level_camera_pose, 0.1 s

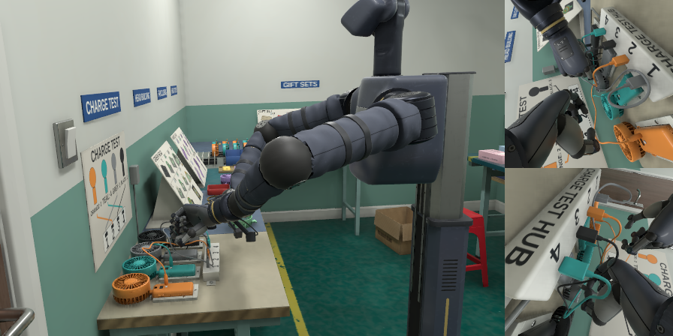R -261 460 1158, -88 45 16, -20 -6 -98, 0, tips 18 36 106, 19 54 109, 7 45 62, -10 44 56, -22 42 51. L -223 405 1004, -80 49 -35, 39 0 -92, 17, tips 17 -24 106, 17 -69 108, 7 -44 74, -10 -40 66, -21 -39 59. Base. Camera 521, -1 21 98, 100 3 0
R435615539412545516480494402000t500500500i500500500m500500500r500500500l500500500 L444601501420549465539500408017t500500500i500500500m500500500r500500500l500500500 B500500500

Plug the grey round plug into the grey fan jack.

R435618539412545516479494402000t502511494i502490494 L444601501420548465539500408017m499500500
